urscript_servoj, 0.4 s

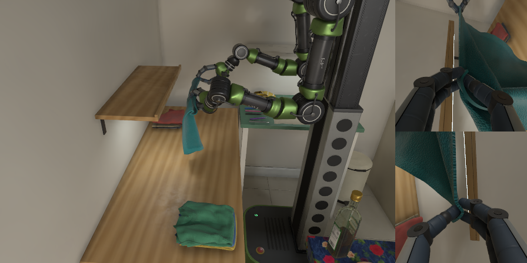R joints -4 -20 131 7 -73 -8, 517 -152 389, 95 23 -21, 21 2 98, 0, tips 0 -10 146, 12 5 147, -12 4 147. L joints 10 -6 117 38 -94 -54, 520 102 388, 55 -82 -17, -17 9 -98, 0, tips 0 7 145, 12 -4 146, -12 -5 147. Torso joints 843. Base. Camera 398 1243 891, 8 -86 -51, -100 -9 -1
servoj([-0.0754, -0.3548, 2.2813, 0.1268, -1.2724, -0.1473]) # right
rq_move(255) # right
set_thumb([0.000, -0.010, 0.146]) # right
set_index([0.012, 0.005, 0.147]) # right
set_middle([-0.012, 0.004, 0.147]) # right
servoj([0.1716, -0.1022, 2.0390, 0.6617, -1.6453, -0.9509]) # left
rq_move(255) # left
set_thumb([0.000, 0.007, 0.145]) # left
set_index([0.012, -0.004, 0.146]) # left
set_middle([-0.012, -0.005, 0.147]) # left
set_torso([0.843])
set_base([0.000, 0.000, 0.0000])

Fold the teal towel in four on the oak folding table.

servoj([-0.0895, -0.2778, 2.1588, 0.0762, -1.1925, -0.1095]) # right
set_thumb([0.000, 0.016, 0.131]) # right
set_index([0.012, -0.016, 0.136]) # right
set_middle([-0.012, -0.017, 0.136]) # right
servoj([0.1428, -0.0112, 1.9058, 0.6270, -1.5737, -1.0420]) # left
set_thumb([0.000, -0.018, 0.131]) # left
set_index([0.012, 0.014, 0.137]) # left
set_middle([-0.012, 0.016, 0.136]) # left
set_base([0.000, 0.000, -0.0003])
